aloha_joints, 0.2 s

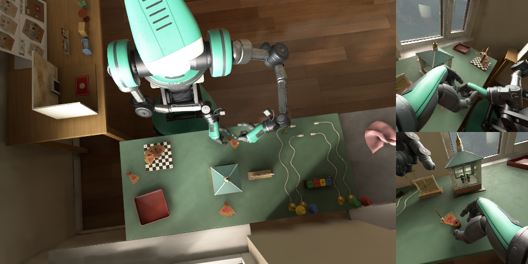R joints 29 -1 -79 96 -32 -73 127, 373 235 781, 31 68 -67, 91 -41 1, 24, tips 15 19 124, 15 73 126, 6 43 74, -10 40 66, -21 39 59. L joints -14 66 22 112 122 -76 -11, 360 270 934, -43 -60 -67, -82 58 0, 28, tips 15 -17 124, 15 -77 125, 6 -44 74, -10 -40 66, -21 -39 59. Torso joints 223. Base. Camera 543 55 2022, -18 2 -98, 12 99 0
[-0.236, 1.145, 0.389, 1.951, 2.136, -1.323, -0.192, 0.29, 0.015, -0.017, 0.124, 0.015, -0.077, 0.125, 0.006, -0.044, 0.074, -0.010, -0.040, 0.066, -0.021, -0.039, 0.059, 0.504, -0.018, -1.383, 1.674, -0.555, -1.267, 2.214, 0.25, 0.015, 0.019, 0.124, 0.015, 0.073, 0.126, 0.006, 0.043, 0.074, -0.010, 0.040, 0.066, -0.021, 0.039, 0.059, 0.223, 0.000, 0.000, 0.000]

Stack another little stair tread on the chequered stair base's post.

[-0.236, 1.145, 0.388, 1.950, 2.136, -1.323, -0.193, 0.29, 0.015, -0.018, 0.124, 0.015, -0.077, 0.125, 0.006, -0.044, 0.074, -0.010, -0.040, 0.065, -0.021, -0.039, 0.059, 0.537, -0.035, -1.410, 1.623, -0.540, -1.258, 2.256, 0.19, 0.015, 0.023, 0.124, 0.015, 0.067, 0.126, 0.006, 0.043, 0.074, -0.010, 0.040, 0.066, -0.021, 0.040, 0.060, 0.223, 0.000, 0.000, 0.000]
